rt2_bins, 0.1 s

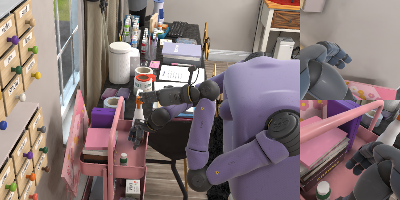R 577 -72 840, 35 22 -91, 28 -95 -12, 54, tips 17 5 105, 26 75 106, 7 75 106. L 499 60 1157, 54 -75 -39, -79 -61 8, 83, tips 17 11 104, 26 -92 107, 7 -92 107. Camera 480 1273 1817, 2 -87 -50, -100 -6 5

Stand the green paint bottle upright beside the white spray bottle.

0 134 132 118 131 130 122 94 128 130 128 128 127 128 128 128 128 128 128 128 128 128 128 0 128 128 128 128 128 128 128 128 128
